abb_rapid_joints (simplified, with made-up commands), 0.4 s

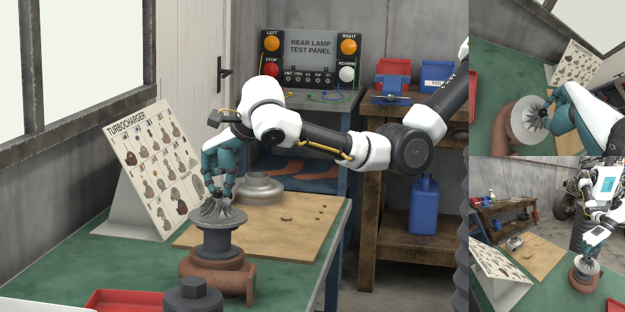R joints 43 -4 67 -39 -96 65, 592 -299 205, 0 0 -100, 32 -95 0, 7, tips 7 32 123, 17 62 124, 7 44 64, -9 41 57, -22 40 52. Torso joints 442. Base. Camera 1161 1076 655, -39 -89 -25, -92 40 2
MoveAbsJ [43.1,-3.7,66.5,-38.5,-95.7,64.7], v10, fine, tool0;
g_MoveTo 6.6;
Set_thumb [7.2,31.6,122.7];
Set_index [17.2,62.2,124.2];
Set_middle [7.2,44.2,63.6];
Set_ring [-9.3,40.6,57.3];
Set_little [-21.9,40.4,52.0];
Set_torso [442.3];
Set_base [0.0,0.0,0.0];

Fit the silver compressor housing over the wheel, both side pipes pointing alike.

MoveAbsJ [43.3,-3.7,66.1,-38.4,-95.5,64.7], v10, fine, tool0;
g_MoveTo 12.2;
Set_thumb [12.3,26.4,124.2];
Set_index [16.0,65.4,124.8];
Set_middle [6.2,43.1,70.3];
Set_ring [-9.5,39.8,61.7];
Set_little [-20.9,39.3,55.8];
